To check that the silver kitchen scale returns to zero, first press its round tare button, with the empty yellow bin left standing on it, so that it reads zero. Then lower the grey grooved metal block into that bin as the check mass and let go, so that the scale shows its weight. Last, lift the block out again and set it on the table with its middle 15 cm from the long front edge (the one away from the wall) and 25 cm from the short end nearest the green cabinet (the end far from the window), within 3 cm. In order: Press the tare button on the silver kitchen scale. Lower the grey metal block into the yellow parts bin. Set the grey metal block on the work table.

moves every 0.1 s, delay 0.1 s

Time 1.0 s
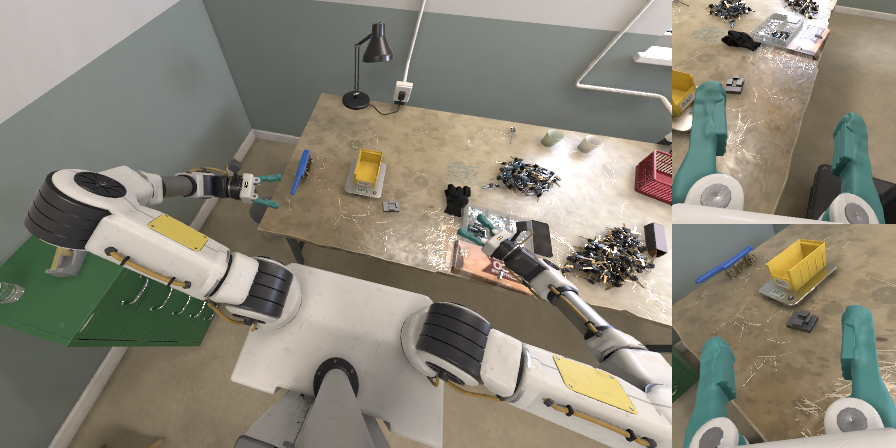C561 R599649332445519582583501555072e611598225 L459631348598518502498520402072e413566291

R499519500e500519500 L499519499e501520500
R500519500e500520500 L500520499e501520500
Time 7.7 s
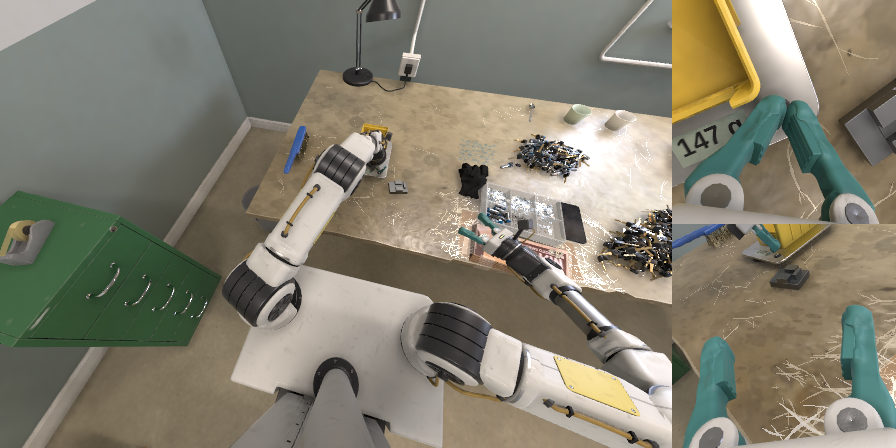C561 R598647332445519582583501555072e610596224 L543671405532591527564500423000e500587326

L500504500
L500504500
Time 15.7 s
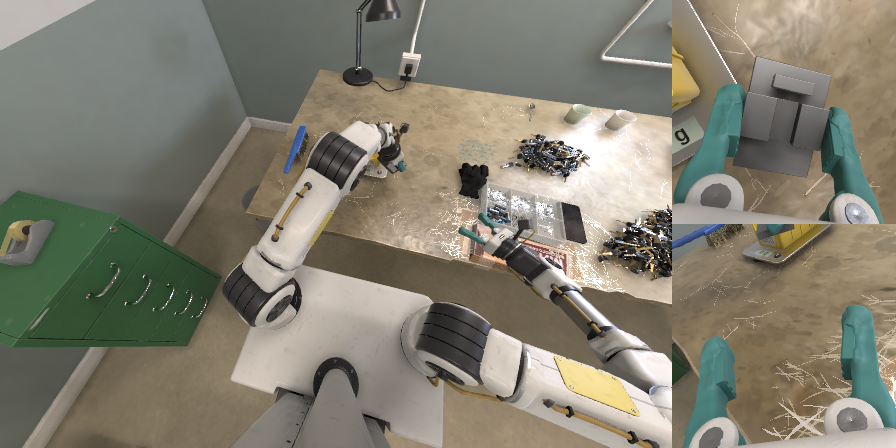C561 R598647332445519582583501555072e610596224 L552653399542585533562499422050e499574318

L484490519501481500500
L483492519500480500500
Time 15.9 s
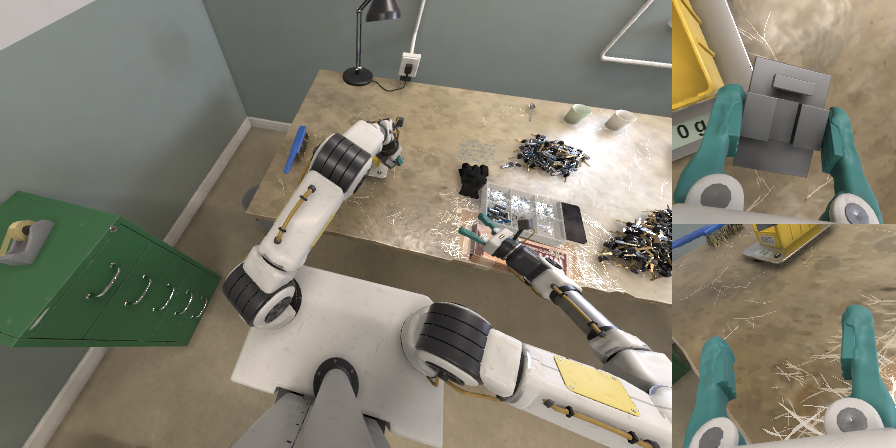C561 R598647332445519582583501555072e610596224 L549651403537585538572500431050e501574317

L483493520500480500500
L482495520501481500500
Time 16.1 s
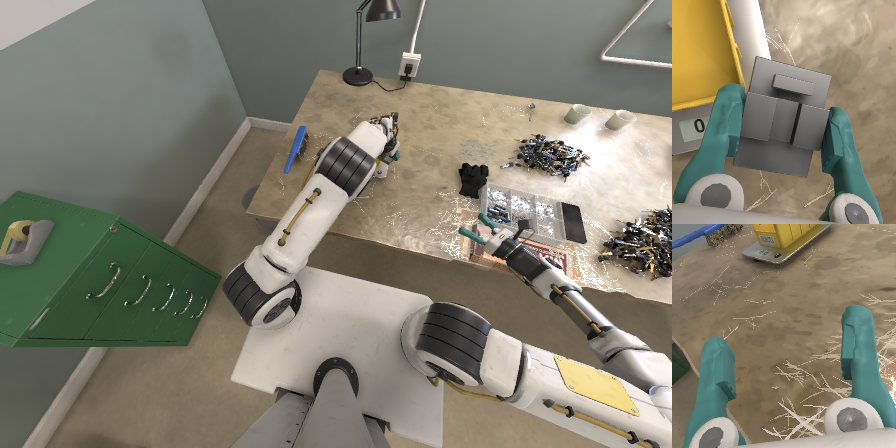C561 R598647332445519582583501555072e610596224 L546650407531585543582499442050e503576317

L482496520501481500500
L482497519500481500500
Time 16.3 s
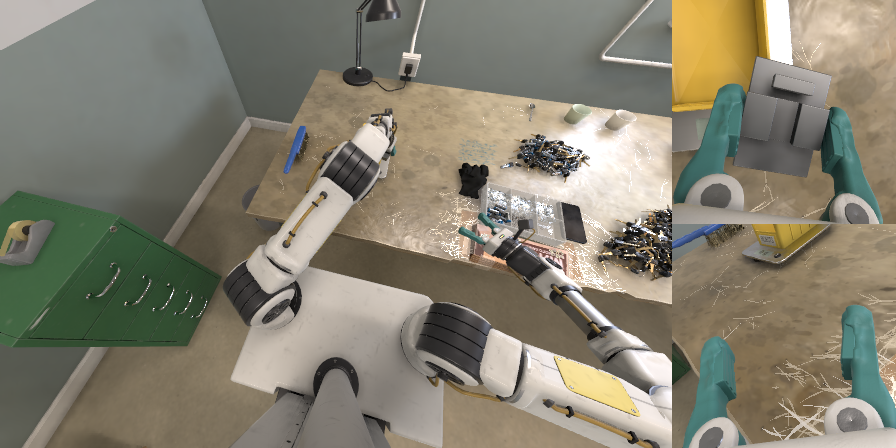C561 R598647332445519582583501555072e610596224 L542650411525585547589500454050e504579317

L483498519500482500500
L483499519501486501500
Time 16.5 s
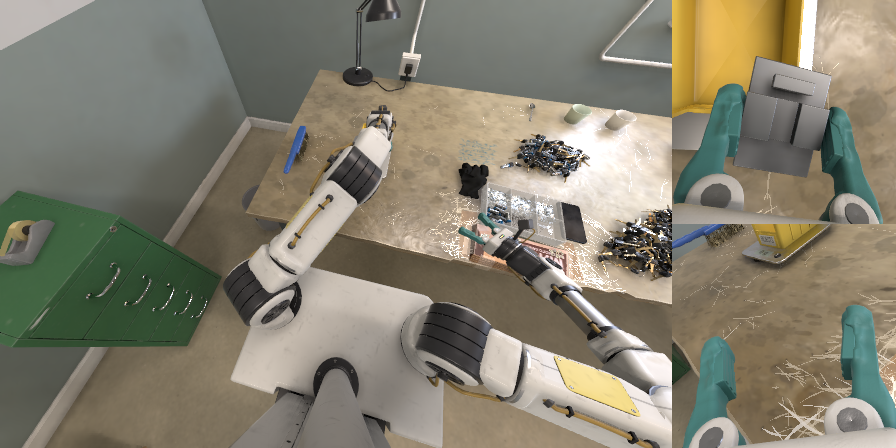C561 R598647332446519582583501555072e610596224 L539650416518585549594499466050e506582318

L482500519501490501500
L485500515
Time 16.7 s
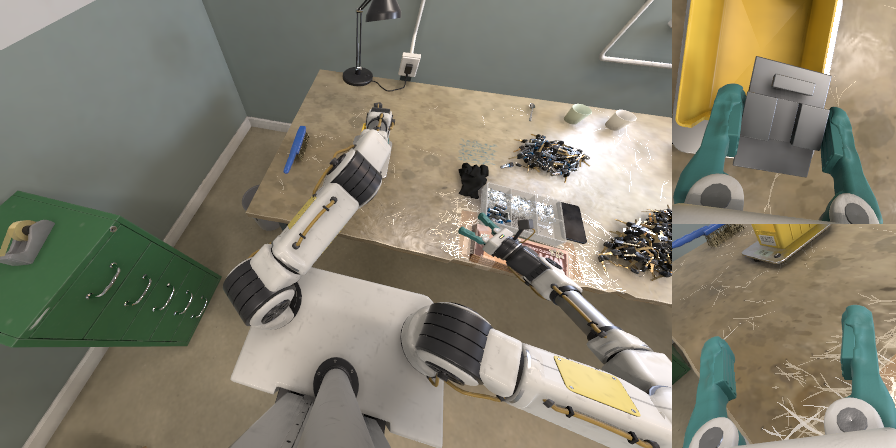C561 R598647332446519582583501555072e610596224 L535650420513585551597501474050e506586320

L489499511
hold
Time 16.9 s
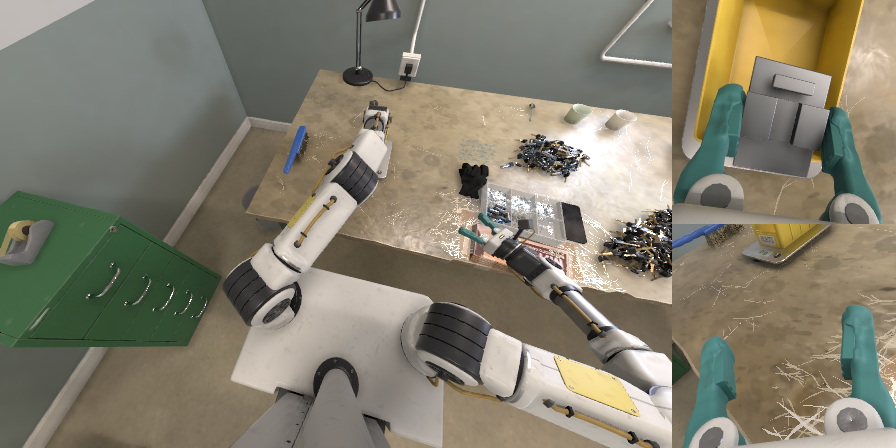C561 R598647332445519582583501555072e610596224 L533651422513585551597501475050e504588322

hold
L499497499
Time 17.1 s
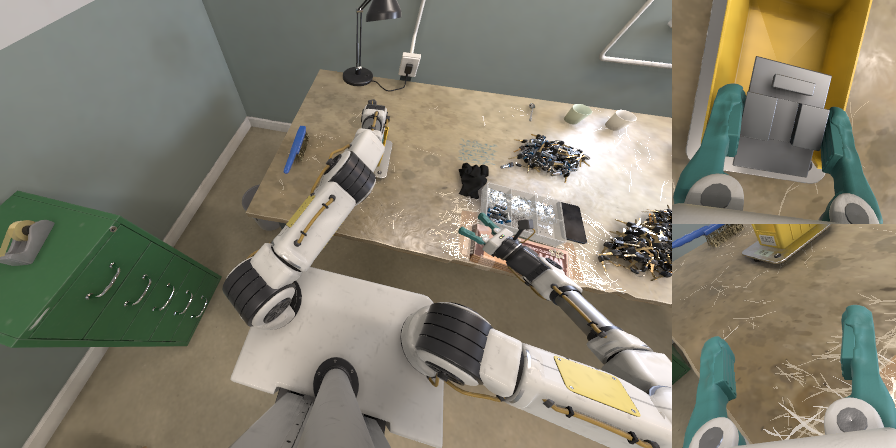C561 R598647332445519582583501555072e610596224 L533651423513585551597501475050e504588323

L498497499500499499500
hold
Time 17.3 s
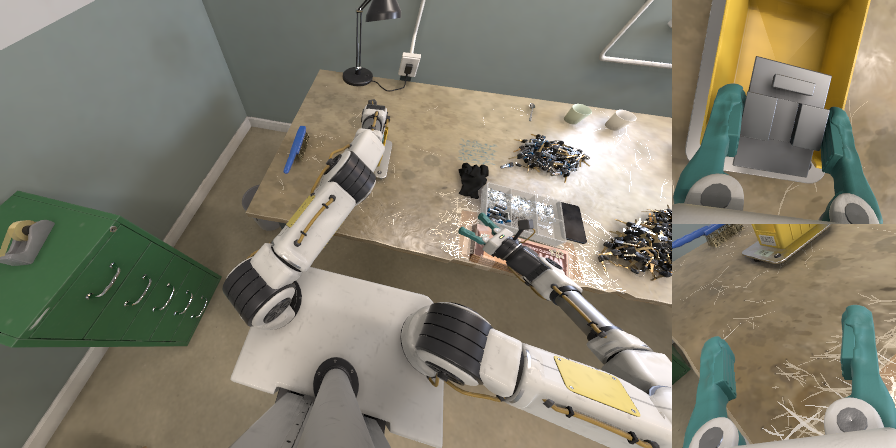C561 R598647332445519582583501555072e610596224 L533651423513585551597500475050e504588323

hold
L499503500
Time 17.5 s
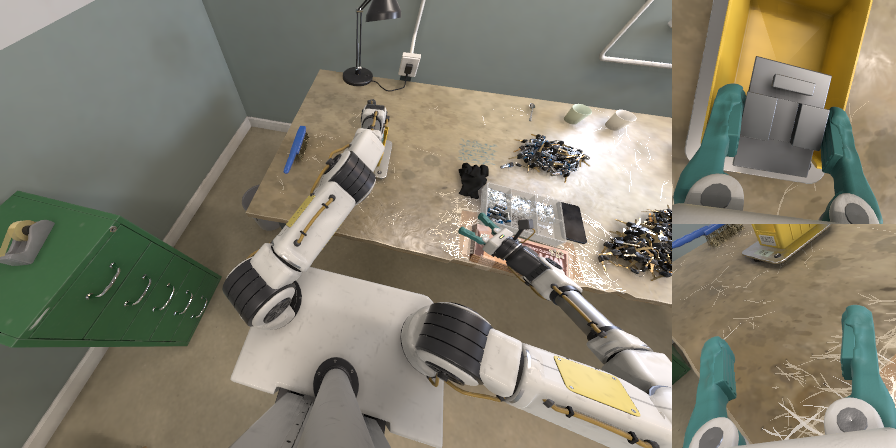C561 R598647332445519582583501555072e610596224 L533651423513585551597500476050e504588323

L499509501
L499520503
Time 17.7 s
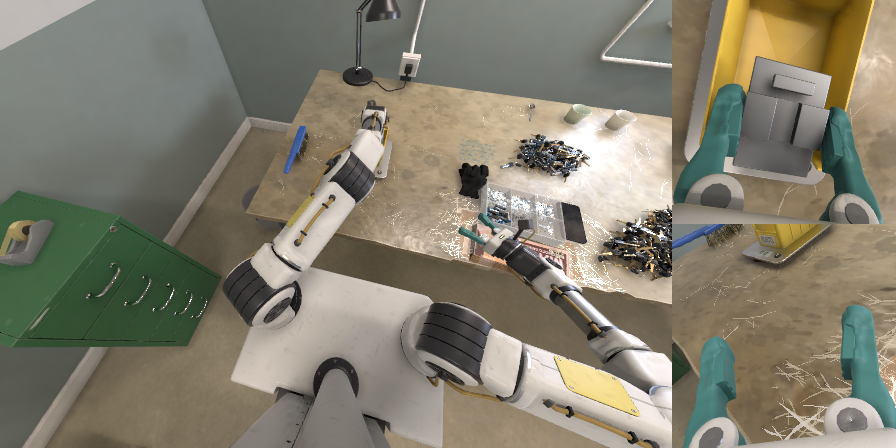C561 R598647332445519582583501555072e610596224 L533653424513585551597500476050e504590324

L500527504
L500530503
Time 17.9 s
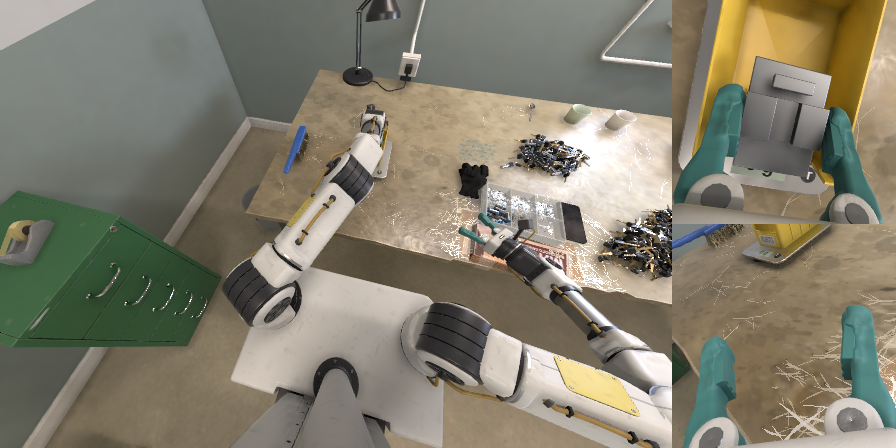C561 R598647332445519582583501555072e610596224 L533659425513585551597500476050e504595325

L500527503
L500521502501500500500
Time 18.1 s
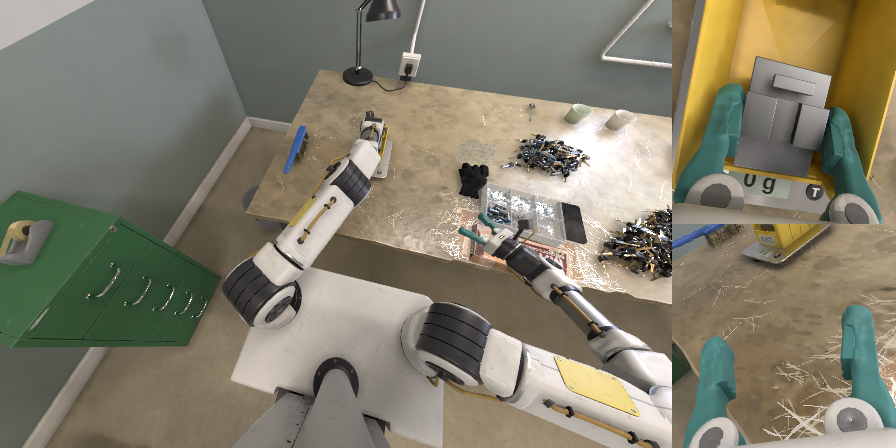C561 R598647332445519582583501555072e610596224 L533665425513585551597500476050e503599327

L499516501
L499510501
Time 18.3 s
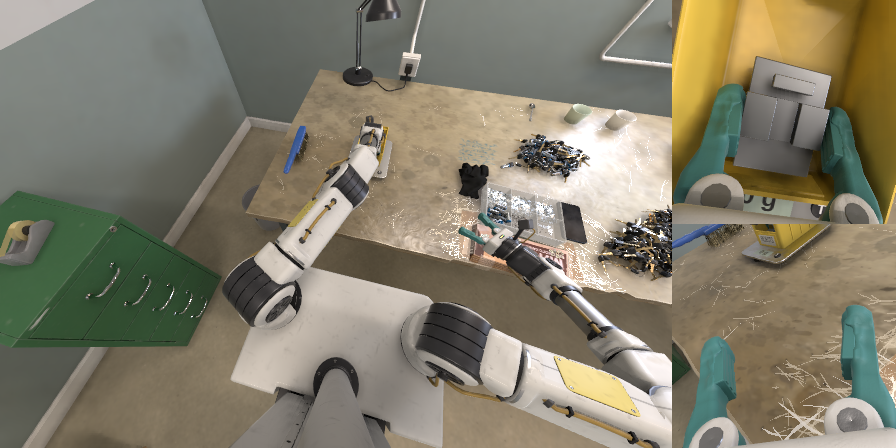C561 R598647332445519582583501555072e610596224 L533670426512585551597500476050e503603328

L499505500
L499502499
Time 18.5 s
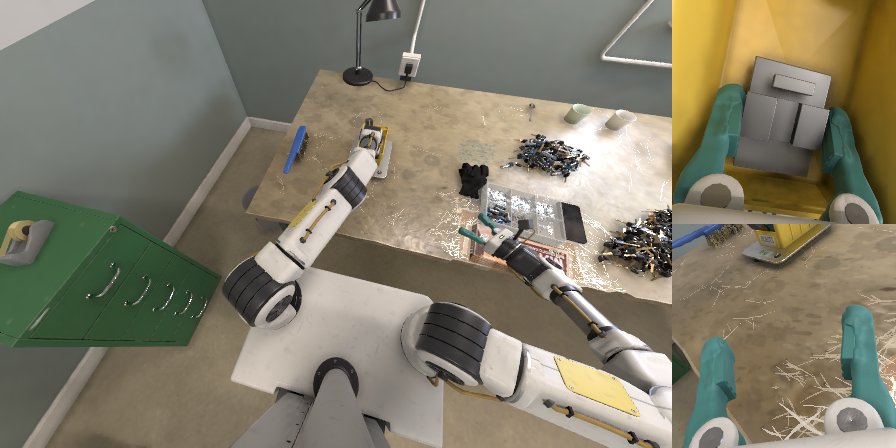C561 R598647332445519582583501555072e610596224 L533671426512585552597500476050e502605328

hold
hold
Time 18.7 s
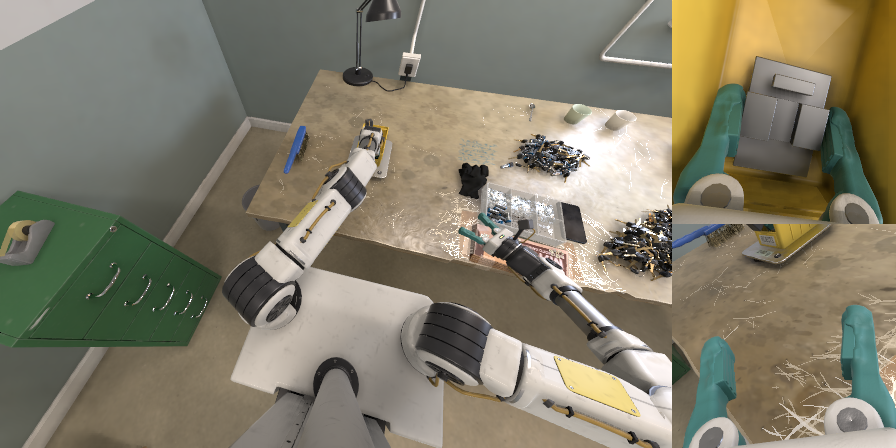C561 R598647332445519582583501555072e610596224 L534671427513585551597500476050e502605329

L499498499
hold
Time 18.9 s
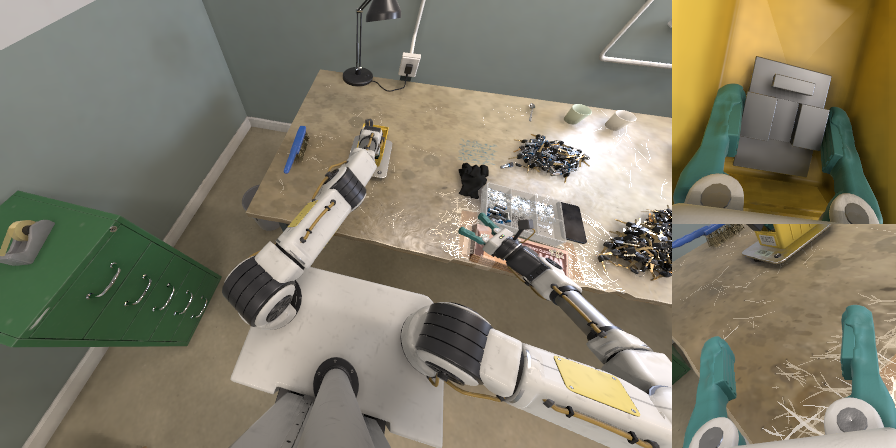C561 R598647332445519582583501555072e610596224 L534671427513585551597500476050e502605328

hold
hold
